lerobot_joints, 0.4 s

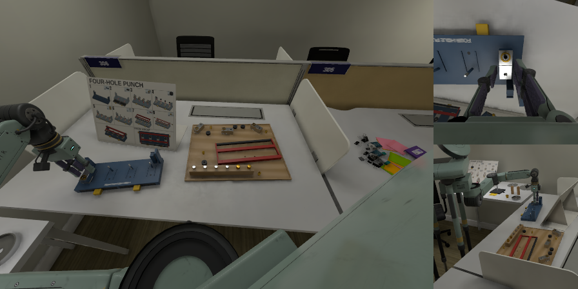R joints -71 96 85 85 -96 -95 7, 730 272 67, 0 0 -100, 37 93 0, 34. Torso joints 566. Base. Head -28 48. Camera 226 -37 543, 59 -31 -74, -47 -88 0
{"j1.pos": -71.4, "j2.pos": 96.3, "j3.pos": 85.2, "j4.pos": 85.2, "j5.pos": -96.0, "j6.pos": -95.1, "j7.pos": 7.1, "grip.pos": 28, "t1.pos": 565.7, "forward.pos": 0.0, "left.pos": 0.0, "turn_left.pos": 0.0, "pan.pos": -28.0, "tilt.pos": 48.0}

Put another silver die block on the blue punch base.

{"j1.pos": -70.4, "j2.pos": 101.5, "j3.pos": 81.5, "j4.pos": 81.9, "j5.pos": -100.4, "j6.pos": -99.9, "j7.pos": 8.2, "grip.pos": 30, "t1.pos": 565.4, "forward.pos": 0.1, "left.pos": 0.1, "turn_left.pos": 0.0, "pan.pos": -28.0, "tilt.pos": 48.0}
